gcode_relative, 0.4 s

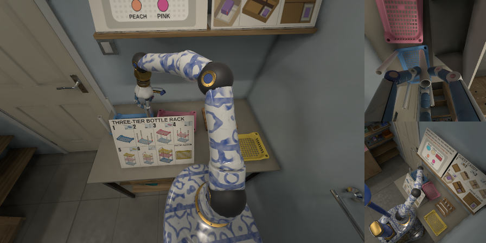R 542 259 252, -1 15 -99, -74 66 11, 15, tips 0 -18 146, 12 7 146, -13 7 146. Base. Camera 13 140 787, 59 -9 -80, -15 -99 0

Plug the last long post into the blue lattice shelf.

G91 G1 X-1.3 Y15.7 Z-38.4 A-0.8 B3.3 C4.0 S0.0
